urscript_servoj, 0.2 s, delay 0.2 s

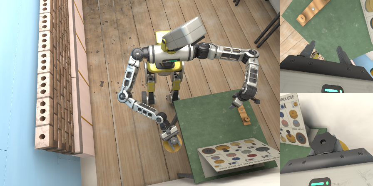R joints 65 24 -67 87 -155 44 44, 651 -16 164, 82 41 -40, 45 -89 1, 36. L joints 108 75 -94 101 -83 102 -106, 402 398 201, -1 0 -100, 74 -67 -1, 72. Torso joints 418. Base. Camera 783 -216 1401, -39 -1 -92, 6 100 -3
servoj([1.1277, 0.4250, -1.1763, 1.5191, -2.7012, 0.7623, 0.7737]) # right
rq_move(171) # right
servoj([1.8808, 1.3117, -1.6458, 1.7649, -1.4499, 1.7827, -1.8483]) # left
rq_move(88) # left
set_torso([0.418])
set_base([0.000, 0.000, 0.0000])

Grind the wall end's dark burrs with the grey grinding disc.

servoj([1.1820, 0.2333, -1.2899, 1.3748, -2.5438, 0.6150, 0.6196]) # right
rq_move(194) # right
servoj([1.8827, 1.3153, -1.6444, 1.7691, -1.4489, 1.7840, -1.8473]) # left
set_base([0.000, 0.000, -0.0001])
